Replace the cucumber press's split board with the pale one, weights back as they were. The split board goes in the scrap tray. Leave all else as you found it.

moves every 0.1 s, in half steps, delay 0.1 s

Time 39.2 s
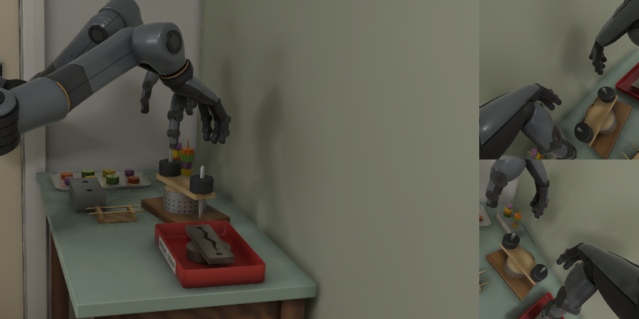C515 R480589635501600500571499570079t516499624i528594625m506595625r483595621e403570557 L463582682500600500402500483080t516501624i528406625m506405625r483405621e375590708

R497498497 L498492506
hold
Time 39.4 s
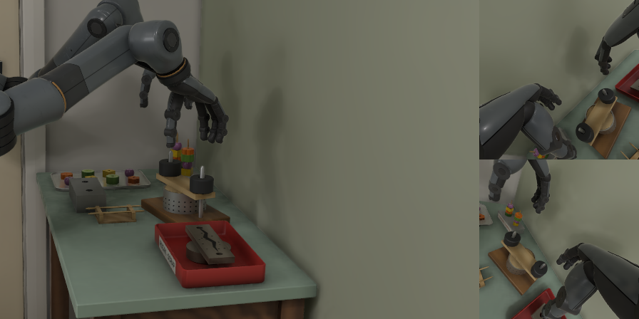C515 R479588634500600500571500570079t516499624i528594625m506595625r483595621e403570557 L463581682500600500402500483080t516501624i528406625m506405625r483405621e376589708

hold
hold
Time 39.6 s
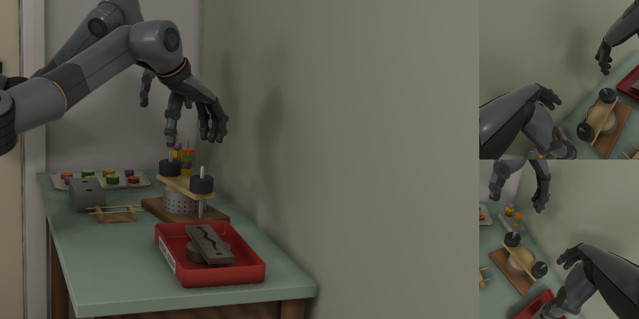C515 R479589635500600500571500570079t516499624i528594625m506595625r483595621e403570557 L463581683500600500402500483080t516501624i528406625m506405625r483405621e376589708

hold
L501502498
